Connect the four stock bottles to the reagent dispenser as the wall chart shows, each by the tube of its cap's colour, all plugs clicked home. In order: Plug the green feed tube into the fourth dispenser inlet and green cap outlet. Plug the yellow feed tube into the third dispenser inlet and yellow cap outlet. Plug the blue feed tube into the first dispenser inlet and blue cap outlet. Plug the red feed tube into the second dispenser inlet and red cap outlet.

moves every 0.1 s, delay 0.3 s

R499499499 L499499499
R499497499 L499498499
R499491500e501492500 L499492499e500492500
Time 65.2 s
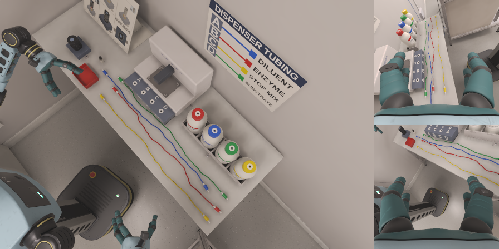C575 R461713218480568571589542484112t519434631i519566631m481566631r481434631e422714135 L386715346564553445424533444112t519566631i519434631m481434631r481566631e301728336

R499483500e500483500 L499483500e500484500
R498474500e502477501 L498474500e501476500
R498469499e502473501 L498468500e502471500
R498468499e502471501 L498467499e502470500
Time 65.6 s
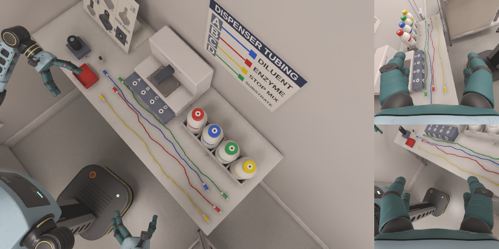C575 R461712218480568571589542484112t519434631i519566631m481566631r481434631e423714135 L386713346564553445424533444112t519566631i519434631m481434631r481566631e302727336

R499469500e501470500 L499469499e501470500
R499470500e501470500 L499470499e500471500
R499471500e501472500 L499471500e500472500
R499472499e501473500 L499473500e500473500
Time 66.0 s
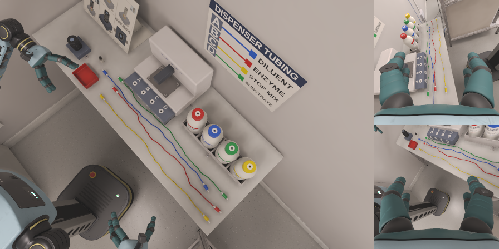C575 R461702218480568571589542484112t519434631i519566631m481566631r481434631e423705135 L386703346564553445424533444112t519566631i519434631m481434631r481566631e302719336

R499474499e500474500 L499474500e500474500
R499475499e500475500 L499476499e500476500
R499480500e498477499 L498480499e499479499
R498487500e497482499 L498487499e499485499
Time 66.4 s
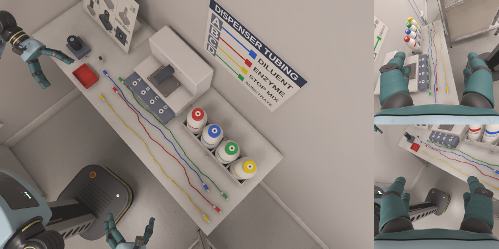C575 R461693218480568571589542484112t519434631i519566631m481566631r481434631e423696135 L386694347564553445424533444112t519566631i519434631m481434631r481566631e302709337

Le498491499
R498498499
hold
hold
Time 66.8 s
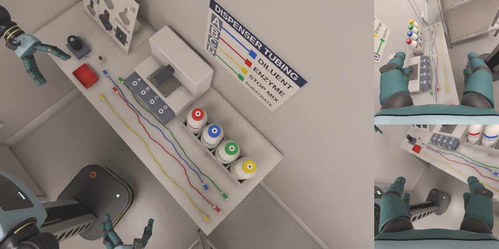C575 R461687218480568571589542484112t519434631i519566631m481566631r481434631e423688135 L386688346564553445424533444112t519566631i519434631m481434631r481566631e302702336

hold
B507497497
B518492492
B532487486
B542483482
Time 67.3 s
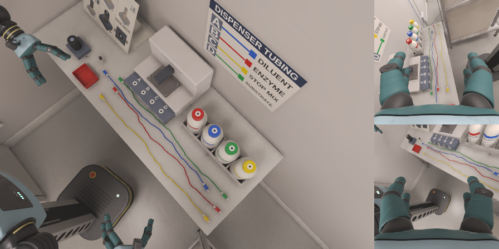C575 R461687218480568571589542484112t519434631i519566631m481566631r481434631e422687135 L386688346564553445424533444112t519566631i519434631m481434631r481566631e301701336

B547480479
B547480479
B542483481
B532487486
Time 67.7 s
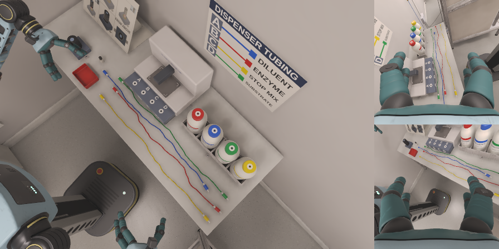C575 R474686220483568571589542481112t519434631i519566631m481566631r481434631e430687139 L404688352562553442422533447112t519566631i519434631m481434631r481566631e316701344

B519492492
hold
hold
hold
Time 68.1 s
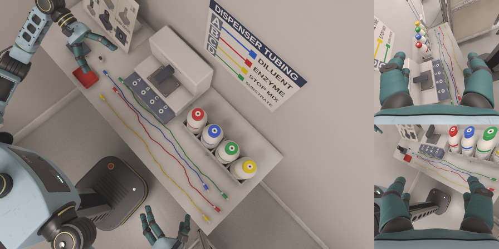C575 R490687222486568572587543476112t519434631i519566631m481566631r481434631e441687143 L427688358558553439419532451112t519566631i519434631m481434631r481566631e339701354

hold
hold
hold
hold
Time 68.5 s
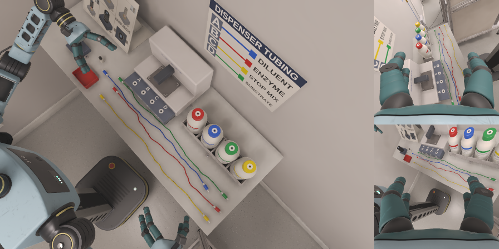C575 R489686221487568572588542476112t519434631i519566631m481566631r481434631e443687143 L426687357559553439419533451112t519566631i519434631m481434631r481566631e341701355

hold
R505496506502504503500t500504500i500496500m500496500r500504500 L496503500t500495500i500505500m500505500r500495500
R517494514503508507500t500512500i500488500m500488500r500512500 L497508503t500488500i500512500m500512500r500488500
R531494526505513513500 L497514506t500488500i500512500m500512500r500488500
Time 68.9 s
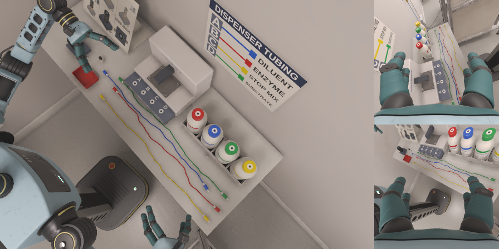C575 R490687222487568572587542476112t519434631i519566631m481566631r481434631e443687144 L427688357559553439419533451112t519566631i519434631m481434631r481566631e342701355

R542494534507516517500t500511500i500489500m500489500r500511500 L496517507501499502500t500489500i500511500m500511500r500489500
R550496542509520521500t500511500i500490500m500490500r500510500 L494520508503499503500t500489500i500511500m500511500r500489500
R555498547510522523500t500511500i500489500m500489500r500511500 L491522508504498505500t500489500i500511500m500511500r500489500
R559501551511524524500t500511500i500489500m500489500r500511500 L490524509505497506500t500489500i500511500m500511500r500489500
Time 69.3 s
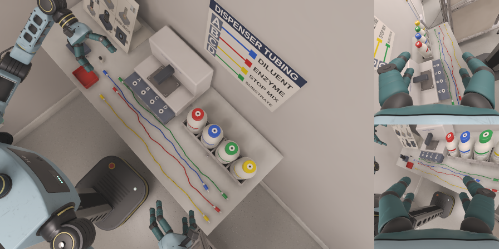C575 R496685227487564576581551470094t519445631i519555632m481555632r481445632e447685145 L426691359559553439419533451094t519554631i519445631m481445631r481555631e341702355

R560504552512525523500t500511500i500490500m500490500r500510500 L490524510506496507500t500489500i500511500m500511500r500489500
R561507552513526523500t500511500i500489500m500489500r500511500 L491524510507496507500t500489500i500511500m500511500r500489500
R562510550514527522500t500511500i500489500m500489500r500511500 L491524510507496507500t500488500i500511500m500511500r500489500
R564513547515529522500t500512500i500489500m500489500r500511500 L491524510507496506500t500488500i500512500m500512500r500488500
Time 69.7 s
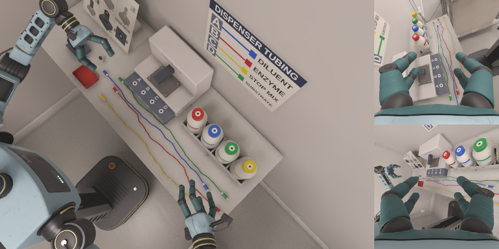C575 R515684243490553584556573461070t519458631i519544632m481544632r481456632e461682152 L424698361557559443419531450069t519542631i519456631m481456631r481544631e338704355

R565516544516530521500t500512499i500488499m500488499r500512499 L491525510507496506500t500488500i500512500m500512500r500488500
R566520539517531521500t500506499i500487499m500487499r500513499 L491524510507496506500t500494500i500512500m500512500r500488500
R568523534518533521500t500506500i500494500m500494500r500506500 L492524510507496506500t500494500i500506500m500506500r500494500
R569526526519535520500i500495500m500495500r500505500 L493525510507495506500i500506500m500506500r500494500
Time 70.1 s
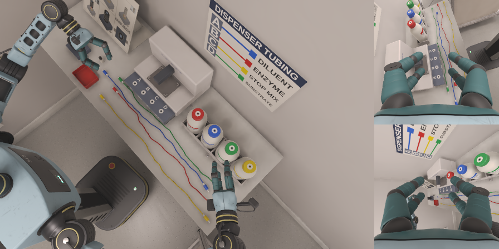C575 R536687259504539592522590462044t519472632i519532632m481532632r481468632e473681162 L422707365555567451419528449042t519527631i519469632m481469632r481531632e335704355

R569528518519536519500t500502499i500497499m500497499r500503499 L493525510506495506500t500494498i500507498m500507498r500493498
R567530508520538518500t500509497i500485495m500485495r500515495 L493525510506496507500t500499499i500502499m500502499r500498499
R565532499520539518500t500504499i500495499m500495499r500505499 L493524510506496507500t500501500i500501500m500501500r500499500
R562535487521541518500t500508498i500489497m500489497r500511497 L494525510506496508500t500502501
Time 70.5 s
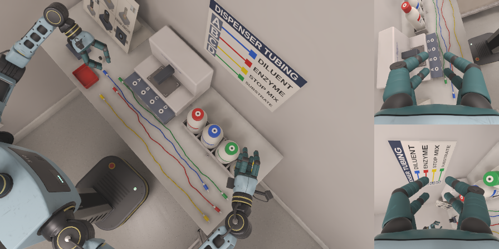C575 R559695271529524593489597479028t519479631i519523631m481523631r481477631e481684172 L420715369553574459420527447026t519520631i519478632m481478632r481522632e332705354

R559539477521542518500t500496502i500505502m500505502r500495502 L494525510506496508500
R553543466521544518500r500495502 L495525510505496509500
R547546457520545518500e504528522 L495525510505496509500
R537548450520545518500 L496525510505496509500
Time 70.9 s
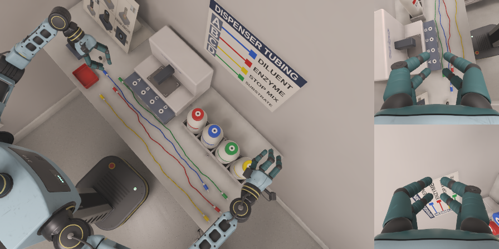C575 R582705270562514577466593511012t519486629i519514629m481514629r481486629e486689181 L418724373548581466420524445024t519520631i519480631m481480631r481520631e330706354

R528550444520545518500 L495525510506496509500
R518551441520544518500 L496525510505496510500
R509551440520544518500 L496525510505496510500
R499552441520543519500 L497525510505497510500
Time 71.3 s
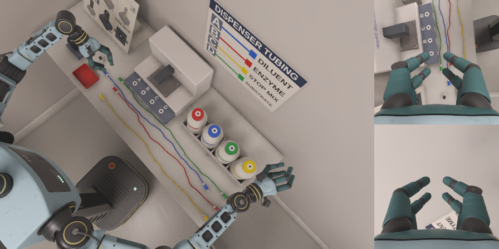C575 R598720256589515543463579549023t519480631i519519631m481519631r481481631e487697187 L417733376541587473421519442024t519520631i519480631m481480631r481520631e331707354

R490554443520543520500 L497526509505497510500
R481554447520542522500 L497526509505497510500
R473553452521541523500 L497526509505497510500
R465552460522540524500 L497526509505497510500
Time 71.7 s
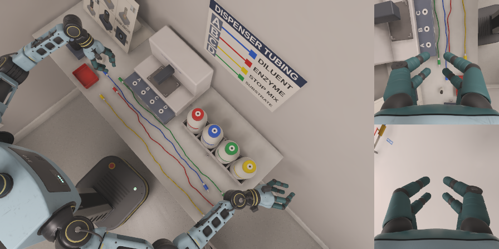C575 R601737236596529503480557580023t519480631i519520631m481520631r481480631e487703191 L416741380531593479421513440024t519520631i519480631m481480631r481520631e333708353

R458549468523540524500 L497525510505497509500
R453546477524539525500 L497526509505497509500
R449541486525537526500 L497526509505497508500e513501499
R446535498526535527500 L498527508505498508500e514501499
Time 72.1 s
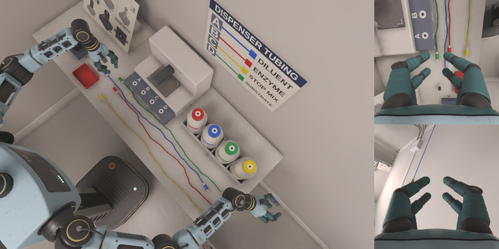C575 R593755220579555473508534594023t519480631i519520631m481520631r481480631e486707194 L415750383521597485422507438024t519520631i519480631m481480631r481520631e337708353

R445528509527534528500 L498526508505498507500
R446518520529532528500 L498526507504498507500
R448510528530530528500 L499526507504497506500
R453500532529526526500 L498525506503498505500
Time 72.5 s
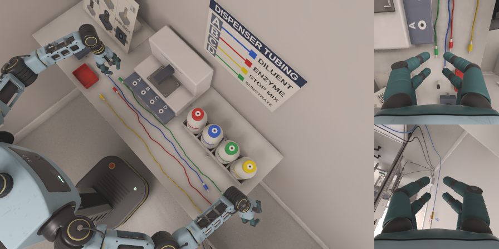C575 R576769216547582466540514590023t519480631i519520631m481520631r481480631e486709195 L414759386512599490423503436024t519520631i519480631m481480631r481520631e341709353

R460493532527521523500 L498522504503499503500
R470489528522516518500 L499516502
R478490521516511514500e502497504 L499511501
R487493513510507509500 L499506500
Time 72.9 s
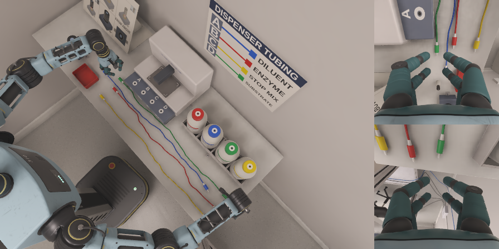C575 R560773225512598486566502575023t519480631i519520631m481520631r481480631e486711196 L414768389505600494425500434024t519520631i519480631m481480631r481520631e345710352

hold
hold
L498500499
R498498500
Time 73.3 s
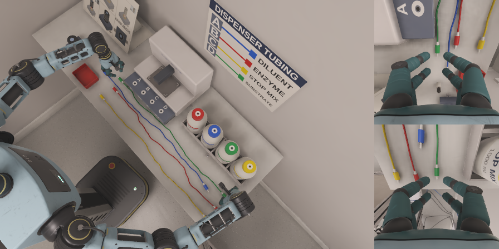C575 R553771232497600503575500567023t519480631i519520631m481520631r481480631e486710196 L414772389504600495425500434024t519520631i519480631m481480631r481520631e347712351

hold
hold
hold
R497498499 L498499499
L497499499
